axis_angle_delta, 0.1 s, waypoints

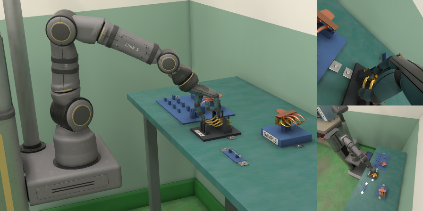R 448 -144 844, 4 -2 -100, 95 -30 5, 15, tips 13 22 104, 12 63 105, 5 37 56. Base. Camera -163 -1524 1399, 30 90 -32, 94 -33 -5

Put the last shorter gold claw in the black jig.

position: 0.4 0.0 1.5; rotation: 0.01 0.03 -1.00 3.3; gripper: 1.4; thumb: 0.0 -0.2 0.0; index: 0.1 -0.4 0.0; middle: 0.0 0.0 0.2
base: 0.1 0.0 0.0
